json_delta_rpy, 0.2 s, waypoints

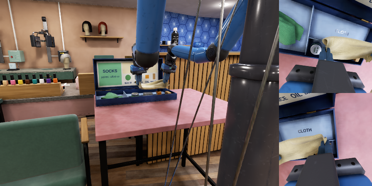R 626 -85 115, 27 9 -96, 4 -100 -8, 3. L 595 120 118, 25 -8 -97, 7 -99 10, 4. Base. Camera -390 400 309, 93 -27 -25, -28 -96 0

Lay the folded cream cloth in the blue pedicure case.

{"right": {"position": {"x": 29.5, "y": 10.1, "z": -19.5}, "rotation": {"roll": 0.6, "pitch": -2.1, "yaw": -2.5}, "grip": 0.00}, "left": {"position": {"x": 46.1, "y": 16.8, "z": -9.6}, "rotation": {"roll": 0.9, "pitch": -3.2, "yaw": -3.0}, "grip": 0.00}, "base": {"forward": 0.1, "left": -0.1, "turn_left": 0.0}}
